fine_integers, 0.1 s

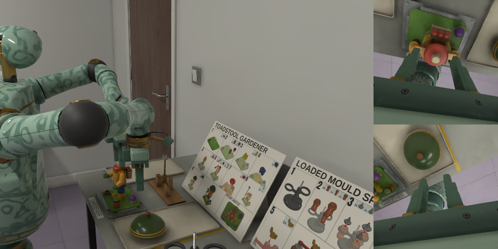R 411 -255 197, 0 0 -100, -18 -98 0, 27. L 403 13 166, 1 0 -100, 9 -100 0, 53. Base. Camera 194 -1164 654, 35 89 -29, 93 -37 1
41050,-25510,19665,-31263,2876,-41,2687,40276,1264,16571,31358,1482,152,5268,0,0,0

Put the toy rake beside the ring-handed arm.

41034,-25499,19666,-31265,2877,-44,2687,43176,2546,18426,31317,1481,25,5268,-6,14,0
